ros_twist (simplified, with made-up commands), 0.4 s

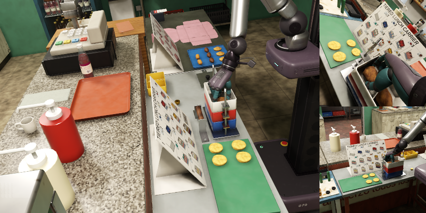R 440 220 143, -2 3 -100, 86 51 0, 34, tips 15 12 124, 15 77 125, 6 45 63, -10 42 56, -22 42 51. Base. Camera 688 1254 872, 1 -83 -56, -99 7 -13

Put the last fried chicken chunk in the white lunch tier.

twist: {linear: {x: 0.000, y: -0.003, z: 0.007}, angular: {x: 0.00, y: 0.00, z: 0.00}}
gripper: {position: 0.038}
thumb: {thumb_x: -0.001, thumb_y: -0.038, thumb_z: 0.003}
index: {index_x: -0.003, index_y: 0.036, index_z: 0.004}
middle: {middle_x: 0.000, middle_y: 0.000, middle_z: 0.000}
ring: {ring_x: 0.000, ring_y: 0.000, ring_z: 0.000}
little: {little_x: 0.000, little_y: 0.000, little_z: 0.000}
cmd_vel: {linear: {x: 0.000, y: 0.000}, angular: {z: 0.000}}
